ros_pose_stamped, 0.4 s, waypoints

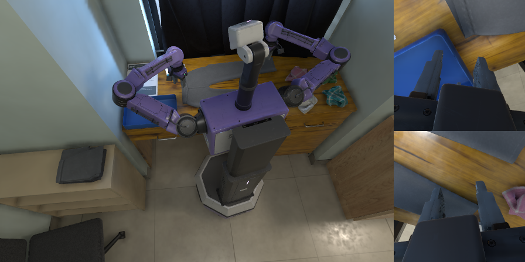R 444 -332 173, 0 0 -100, 42 -91 0, 45. L 434 199 173, 0 0 -100, -77 -64 0, 45. Base. Camera -420 305 1179, 46 -10 -88, -29 -96 -4
right_pose: {position: {x: 0.4436, y: -0.3324, z: 0.1728}, orientation: {x: 0.977, y: 0.214, z: 0.001, w: 0.001}}
right_gripper: {position: 0.0449}
left_pose: {position: {x: 0.4342, y: 0.1985, z: 0.1725}, orientation: {x: 0.906, y: -0.423, z: -0.001, w: 0.001}}
left_gripper: {position: 0.0449}
base: {forward: 0.0000, left: 0.0000, turn_left: 0.000}

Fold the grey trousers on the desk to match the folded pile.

right_pose: {position: {x: 0.4432, y: -0.3323, z: 0.1726}, orientation: {x: 0.977, y: 0.214, z: 0.001, w: 0.001}}
left_pose: {position: {x: 0.4340, y: 0.1987, z: 0.1726}, orientation: {x: 0.906, y: -0.423, z: -0.001, w: 0.000}}
base: {forward: 0.0141, left: -0.0011, turn_left: -0.175}
